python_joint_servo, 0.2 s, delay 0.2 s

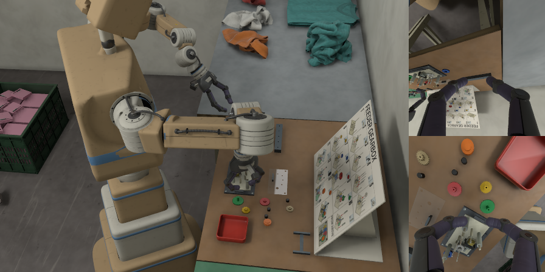R joints 97 34 -118 117 -65 -7 -12, 326 -248 51, 0 0 -100, -100 -2 0, 31, tips 0 -24 130, 0 23 131. L joints 71 43 -87 123 -48 -36 15, 409 112 108, 46 -46 -76, 71 71 0, 35, tips 0 26 146, 0 -25 147. Torso joints 497. Base. Camera -66 -1200 1196, 21 72 -66, 94 -33 -7
right.servo_j([1.694, 0.599, -2.061, 2.034, -1.142, -0.116, -0.203])
right.gripper.move(0.031)
right.move_thumb(0.000, -0.024, 0.130)
right.move_index(0.000, 0.023, 0.131)
left.servo_j([1.244, 0.751, -1.522, 2.147, -0.829, -0.629, 0.255])
left.gripper.move(0.035)
left.move_thumb(0.000, 0.026, 0.146)
left.move_index(0.000, -0.025, 0.147)
torso.move(0.497)
base.move(0.000, 0.000, 0.000)

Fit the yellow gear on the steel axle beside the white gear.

right.servo_j([1.619, 0.776, -2.092, 2.048, -1.107, -0.209, 0.102])
right.gripper.move(0.030)
right.move_index(0.000, 0.023, 0.130)
left.servo_j([1.251, 0.750, -1.520, 2.151, -0.839, -0.626, 0.266])
left.gripper.move(0.034)
torso.move(0.495)
